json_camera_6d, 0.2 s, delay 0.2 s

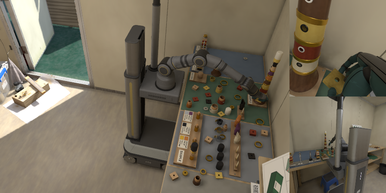R 744 23 1742, 15 41 90, 91 30 -29, 20, tips 14 16 91, 14 62 92, 5 36 56. Base. Camera 1318, 1 -71 -70
{"arm": {"position": [0.744, 0.023, 1.742], "rotation": [0.390, -0.859, 0.331, 0.908, 0.299, -0.293], "gripper": 0.020, "thumb": [0.014, 0.016, 0.091], "index": [0.014, 0.062, 0.092], "middle": [0.005, 0.036, 0.056]}, "base": [0.000, 0.000, 0.000]}

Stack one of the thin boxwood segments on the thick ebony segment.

{"arm": {"position": [0.684, -0.087, 1.766], "rotation": [0.579, -0.778, 0.243, 0.785, 0.452, -0.424], "gripper": 0.006, "thumb": [0.015, 0.023, 0.089], "index": [0.015, 0.055, 0.090], "middle": [0.005, 0.037, 0.053]}, "base": [0.000, 0.000, 0.000]}
